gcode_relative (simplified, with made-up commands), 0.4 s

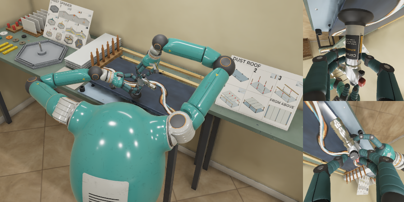R 419 -1 1136, 18 33 -92, -61 78 16, 27, tips 0 -22 145, 12 21 146, -12 21 146. L 428 33 1053, 31 -87 -38, 94 22 27, 32, tips 0 25 146, 12 -24 146, -12 -24 146. Base. Camera -762 -269 2000, 74 14 -65, 21 -98 3

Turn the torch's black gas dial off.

T1 G91 G1 X0.4 Y1.3 Z13.3 A0.0 B0.0 C0.0 S27.6
T2 G91 G1 X0.0 Y0.0 Z0.0 A0.0 B0.0 C0.0 S17.3
